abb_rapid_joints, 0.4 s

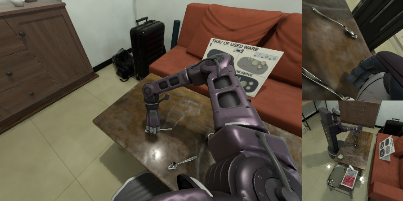R joints 94 42 -125 98 125 -73 -122, 367 -166 38, 0 0 -100, -95 32 0, 32, tips 13 17 104, 18 61 105, 3 62 105, -10 62 102, -24 64 92. Torso joints 298. Base. Head -24 49. Camera 122 -33 567, 60 -27 -75, -41 -91 0
MoveAbsJ [93.6,41.7,-125.1,98.0,125.5,-72.8,-121.6], vmax, fine, tool0;
g_MoveTo 31.7;
Set_thumb [12.9,17.0,104.1];
Set_index [18.0,61.0,105.0];
Set_middle [3.2,61.7,105.0];
Set_ring [-10.5,62.2,102.4];
Set_little [-23.5,63.9,92.1];
Set_torso [298.3];
Set_base [0.0,0.0,0.0];
Set_head [-24.1,48.7];

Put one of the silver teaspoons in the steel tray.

MoveAbsJ [91.1,41.0,-125.7,96.4,124.3,-70.6,-122.4], vmax, fine, tool0;
g_MoveTo 32.0;
Set_thumb [13.0,16.7,104.2];
Set_index [18.0,60.4,105.0];
Set_middle [3.2,61.5,104.7];
Set_ring [-10.5,62.0,102.4];
Set_little [-23.4,63.7,92.1];
Set_base [0.2,0.1,0.0];
